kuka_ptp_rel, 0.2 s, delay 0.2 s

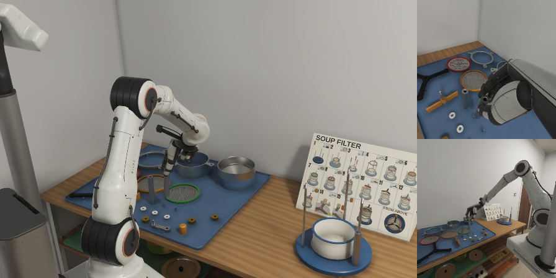R joints -22 23 106 51 44 -72, 547 379 179, -29 30 -91, 72 70 0, 12, tips 21 48 176, 35 81 178, 8 83 177, -14 60 80, -31 59 73. Torso joints 519. Base. Camera -415 -874 1036, 62 66 -42, 71 -70 -4

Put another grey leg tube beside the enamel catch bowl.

PTP_REL {A1 4.89, A2 -2.34, A3 0.02, A4 -3.22, A5 0.94, A6 3.39}
GRIP(0.5)
